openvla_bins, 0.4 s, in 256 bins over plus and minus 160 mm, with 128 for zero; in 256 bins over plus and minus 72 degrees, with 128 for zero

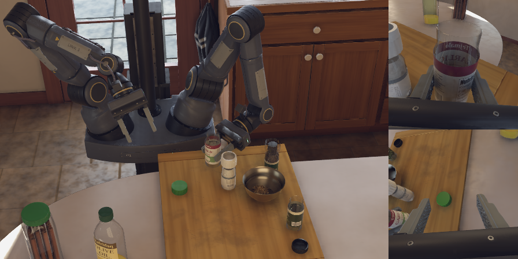R -158 11 1804, 41 91 -7, -91 41 -8, 69. L 54 74 1918, -72 60 -34, -65 -44 61, 49. Camera 1303, -2 -80 -60

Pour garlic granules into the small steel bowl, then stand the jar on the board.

128 127 128 128 128 128 159 128 139 138 128 128 128 90
